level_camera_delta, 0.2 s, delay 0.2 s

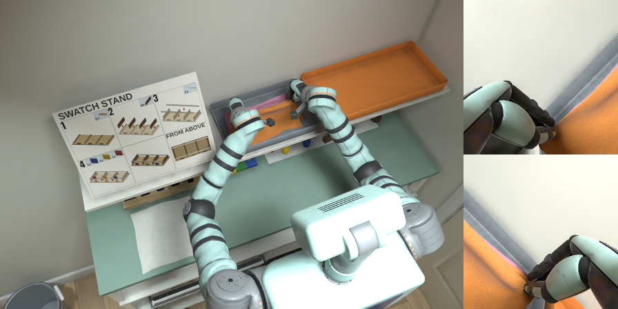R 162 1020 852, -10 95 28, -32 -30 90, 0, tips 14 28 105, 18 41 105, 4 40 106. L -29 1019 785, -11 95 29, 32 31 -90, 0, tips 13 -29 104, 18 -39 105, 4 -39 104. Base. Camera 1449, -3 85 53, 100 4 0

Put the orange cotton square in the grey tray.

R493516521499500500500t500514495i499493497m500495497 L493516519499500499500t501488496i498507497m499501499 B500500500
